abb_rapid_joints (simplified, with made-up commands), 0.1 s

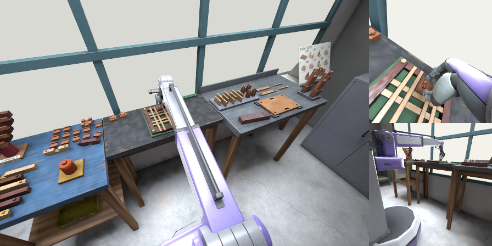R joints 6 97 246 8 -66 -5, 857 -45 874, -11 10 -99, 99 -1 -11, 25, tips 15 28 122, 24 67 123, 7 68 123, -8 29 65, -17 31 56. Torso joints 502. Base. Camera 32 137 1487, 67 -30 -68, -41 -91 0
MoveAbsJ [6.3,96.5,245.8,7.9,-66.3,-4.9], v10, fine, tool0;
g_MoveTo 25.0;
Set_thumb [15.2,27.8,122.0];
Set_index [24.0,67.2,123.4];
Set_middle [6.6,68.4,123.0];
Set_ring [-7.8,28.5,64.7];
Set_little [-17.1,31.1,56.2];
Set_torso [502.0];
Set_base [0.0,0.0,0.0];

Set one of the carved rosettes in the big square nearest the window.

MoveAbsJ [5.2,95.9,227.9,4.5,-61.9,-4.5], v800, fine, tool0;
g_MoveTo 10.5;
Set_thumb [16.3,40.8,118.1];
Set_index [22.8,60.1,122.1];
Set_middle [6.3,62.0,121.0];
Set_ring [-8.0,28.9,64.6];
Set_little [-16.5,30.8,57.3];
Set_base [0.1,0.0,0.0];
